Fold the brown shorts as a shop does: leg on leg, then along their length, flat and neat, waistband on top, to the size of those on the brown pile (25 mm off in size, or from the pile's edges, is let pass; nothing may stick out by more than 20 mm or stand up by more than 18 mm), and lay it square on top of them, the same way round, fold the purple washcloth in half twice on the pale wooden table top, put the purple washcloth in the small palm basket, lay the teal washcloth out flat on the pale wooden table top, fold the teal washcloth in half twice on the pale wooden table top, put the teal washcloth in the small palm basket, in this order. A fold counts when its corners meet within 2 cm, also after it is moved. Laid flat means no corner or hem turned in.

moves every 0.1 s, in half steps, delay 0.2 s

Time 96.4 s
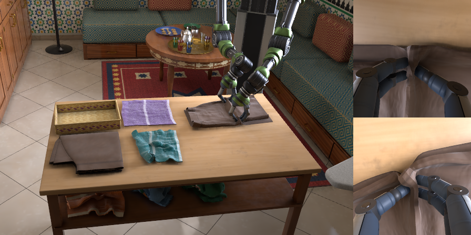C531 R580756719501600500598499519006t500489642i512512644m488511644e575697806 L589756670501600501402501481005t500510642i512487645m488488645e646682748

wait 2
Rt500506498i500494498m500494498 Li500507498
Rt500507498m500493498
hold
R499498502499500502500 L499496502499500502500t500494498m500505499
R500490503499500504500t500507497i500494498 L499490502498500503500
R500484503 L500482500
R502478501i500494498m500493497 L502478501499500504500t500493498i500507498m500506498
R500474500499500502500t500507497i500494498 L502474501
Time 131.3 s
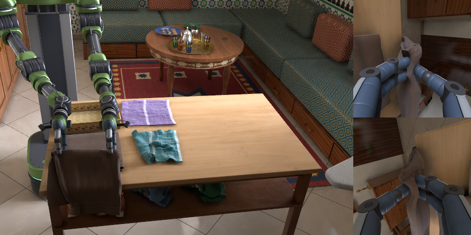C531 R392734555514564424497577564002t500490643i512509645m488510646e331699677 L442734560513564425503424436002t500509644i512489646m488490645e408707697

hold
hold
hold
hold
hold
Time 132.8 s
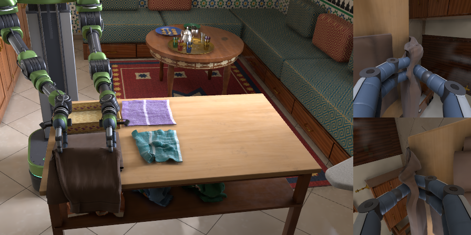C531 R391735560514565425496576565002t500490643i512509645m488510646e330700684 L441735565513565425503424435002t500509644i512489646m488490645e407707704

L494500508 B464505500
B480503500
L498506496
hold
hold
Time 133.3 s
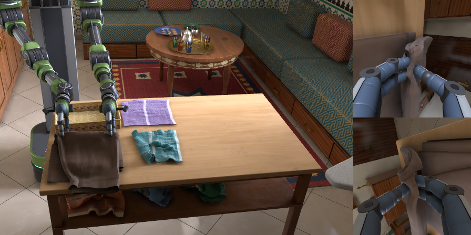C531 R387733585514564424497577564002t500490643i512509645m488510646e327699705 L437733590513564424503423436002t500509644i512489646m488490645e403707725

hold
hold
hold
hold
hold
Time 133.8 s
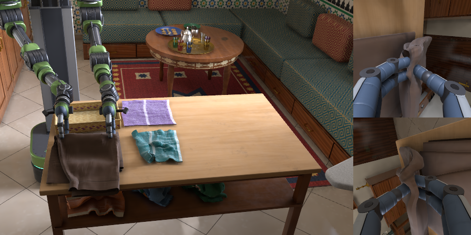C531 R387733583514564424497577564002t500490643i512509645m488510646e327699705 L437733588513564424503423436002t500509644i512490646m488490645e403707725

hold
hold
hold
R493496510 L495496511
R494498513503500500500 L495498514503500500500
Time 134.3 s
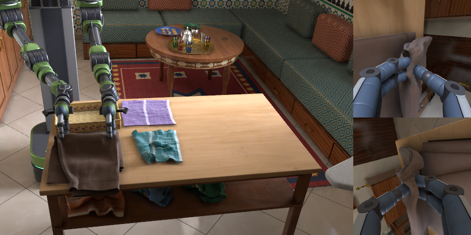C531 R387734583514564424497577564002t500490643i512509645m488510646e327699705 L437734588513564424503424436002t500509644i512490646m488490645e403707725

R494500515504500501500 L495500518504500501500
R492502519506500502500 L494498523506500502500
R492504521506500502500 L492502526506500502500
R493504524507500500500 L492502529507500500500
R493504527509500501500t500509497 L493504531509500501500
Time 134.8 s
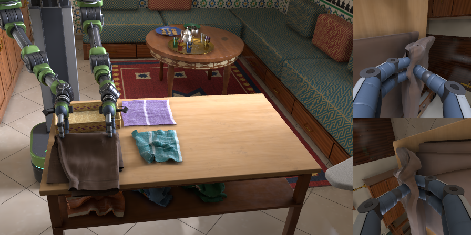C531 R387734585513566426496575566002t500490643i512509645m488510646e326703706 L437735590513566426503425433002t500509644i512490646m488490645e403710726

R491504530510500502500 L493504534510500502500
R491506530510500502500 L494506537512498501500
R491508533512500501500t500509496m500491497 L492506539513498502500
R491508533513500502500i500492497 L492510539513498502500
R492510536513500502500 L492508539513500502500
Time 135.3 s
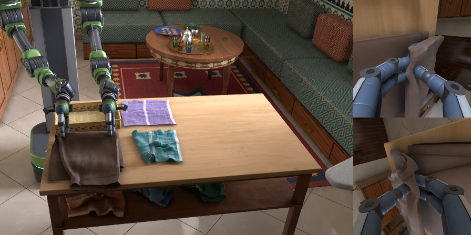C531 R386737590512572431495569572002t500491644i512509646m488510646e325711710 L436737597512572432504431428002t500509644i512490646m488490645e402718730

R491508533513500502500 L492510539513500502500
R491510533513500502500m500491496 L492508539513500502500
R493508531513500502500 L492510539513500502500
R493508531513500502500 L494508537513500502500
R493508531513500502500 L492508536513500502500
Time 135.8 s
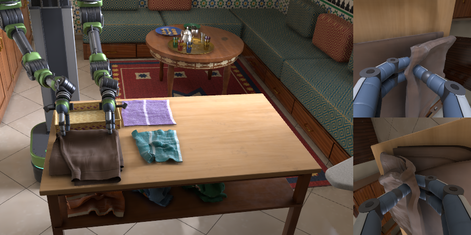C531 R385739598511579439494562579002t500491644i512509646m488510646e323717713 L434739606511579439506439421002t500509643i512490646m488490645e401724734

R492508529510498502500 L493506534510500502500
R493508527510498502500 L493506531510500502500
R493508524509500501500 L495506528509500501500
R495506521509500501500 L496504524509500501500
R496502517507500500500 L495504521507500500500
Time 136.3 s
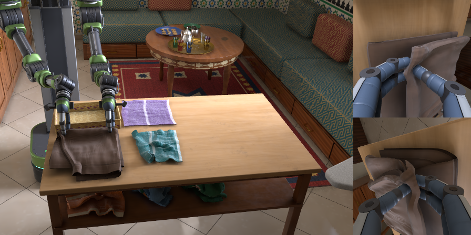C531 R384742604510583446493555583002t500491644i512510646m488510646e322721715 L433742612510584446507445417002t500508643i512489646m488490645e400728737

R495502514506500502500 L496504517
R496500512 L495502514504500501500
R497500508
hold
hold
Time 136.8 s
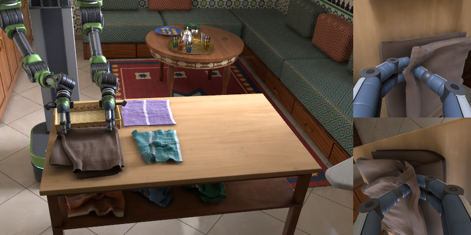C531 R383743607509586450492550586002t500491644i512510646m488510646e322722716 L432743616509586450507449414002t500508643i512489646m488490645e400730738

hold
hold
hold
R500498500
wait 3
R498498506503500500500 L498498506503500500500
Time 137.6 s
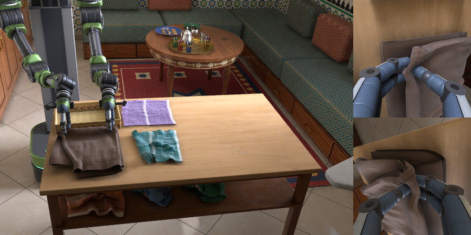C531 R383743607509586451492550586002t500491644i512510646m488510646e322722716 L432743617509587451507450414002t500508643i512489646m488490645e400730738

R499498509506500499500 L499498509504500501500
R498498513507502500500 L500498514507500500500
R497498518509502501500 L499498519509500501500
R498498520510502502500 L498498520510500502500
R497500522512500501500 L497500522512502501500
R498500520512500501500 L498500520512502501500
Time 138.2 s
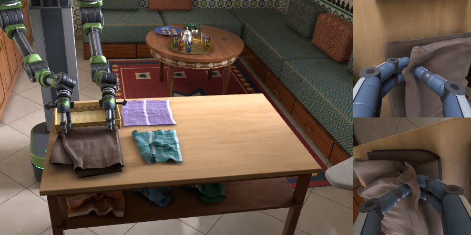C531 R383744609509588454493547588002t500491644i512510646m488510646e323721715 L432744619509588454508453412002t500508643i512489646m488490645e400730738

R498500520512502501500 L498500520512502501500
R497498518509502501500 L497498518509500501500
R498500513506502502500 L498498513507500500500
R497500508504500501500 L499498509
hold
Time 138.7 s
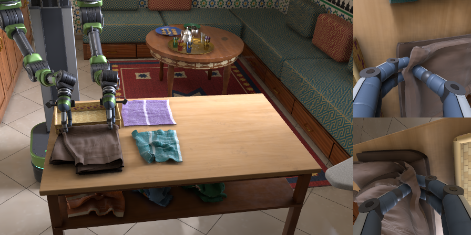C531 R383744613508592462493539592002t500491644i512510646m488510646e323720715 L432744623507592461507461408002t500508643i512489646m488490645e401729738

L498498503
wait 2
Rt500507497i500494497m500493497 Lt500494498i500507497m500506498
Rt500498500i500501499m500501499 Lt500503500i500499499m500498500
Rt500488501i500510500m500510500 Lt500512502i500491500m500491501
Rt500485502i500513501m500512500 Lt500515502i500488500m500488501
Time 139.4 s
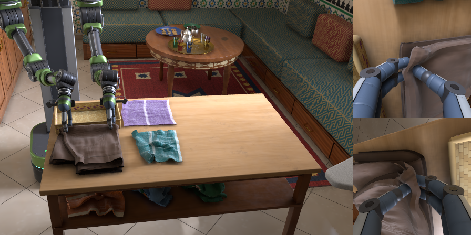C531 R383744614507593463493537593002t500491644i512510646m488510646e324720715 L432744624508593463507463408002t500508643i512489646m488489646e401729738

Rt500485502i500512501m500513501 Lt500514502i500488501m500489501
Rt500493501m500507500 Lt500507501i500493500m500494500
Ri500503500 Li500498500
hold
hold
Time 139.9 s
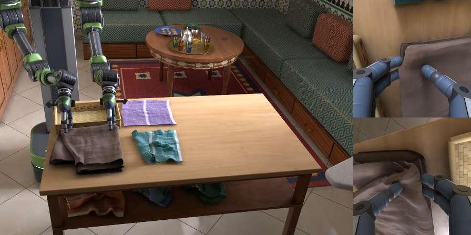C531 R383744614507593464493537593031t500476645i512523647m488523646e324720715 L432744624508593463507463408030t500524646i512477646m488477646e401729738

Rm500499500
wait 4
R497496505 L498496503
R496490509 L497490508
R495486514 L495486514
R496482517 L496482517
R496482517 L496482517
R497480515 L497480515
